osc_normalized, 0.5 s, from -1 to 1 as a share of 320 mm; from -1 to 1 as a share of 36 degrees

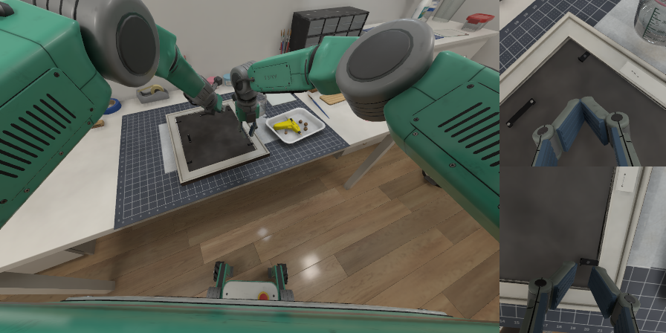R 618 27 833, 1 0 -100, 34 -94 0, 16. L 769 155 836, 63 -13 -76, -20 -98 0, 0. Base. Camera 120 3 1278, 60 2 -80, 3 -100 0

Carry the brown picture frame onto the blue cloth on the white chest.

[0.165, 0.022, 0.022, 0.159, -0.393, 0.060, 0.03, -0.205, 0.224, 0.023, -0.007, 0.025, 0.429, 0.04, 0.000, 0.000, 0.000]
